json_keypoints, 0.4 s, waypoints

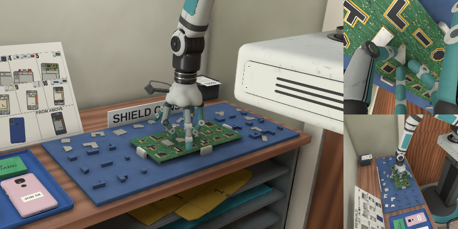R 534 -83 50, 0 0 -100, -32 -95 0, 27, tips 0 -22 146, 106 -34 135, 12 17 146, -13 18 147, -108 -35 133. Base. Camera -129 624 474, 66 -66 -36, -69 -72 5
{"arm": {"points": [534.1, -83.1, 170.4, 541.6, -60.5, 50.5, 526.7, -105.3, 50.4], "thumb": [0.0, -21.8, 146.3], "index": [106.1, -34.3, 135.4], "middle": [12.3, 17.2, 146.2], "ring": [-12.7, 17.7, 146.7], "little": [-108.4, -35.0, 133.1]}, "base": [0.0, 0.0, 0.000]}

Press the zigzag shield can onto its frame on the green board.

{"arm": {"points": [584.7, -114.5, 177.9, 581.0, -89.6, 57.9, 588.1, -139.4, 57.9], "thumb": [0.0, -23.0, 146.7], "index": [112.5, -37.0, 129.3], "middle": [13.3, 18.8, 146.8], "ring": [-13.7, 18.7, 146.7], "little": [-113.0, -36.9, 128.7]}}
